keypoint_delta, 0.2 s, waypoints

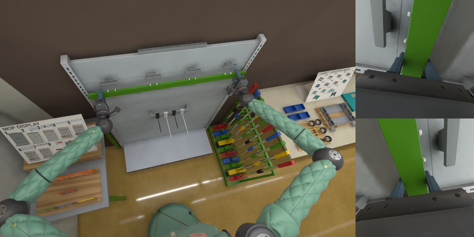R 470 923 769, -25 1 97, 0 -100 1, 50. L -363 923 561, -24 0 97, 0 100 0, 50. Base. Camera 1355, 8 91 41, 100 -9 0

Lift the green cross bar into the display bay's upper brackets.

R501502500498489499500510499 L500502499501489501501509501 B500500500
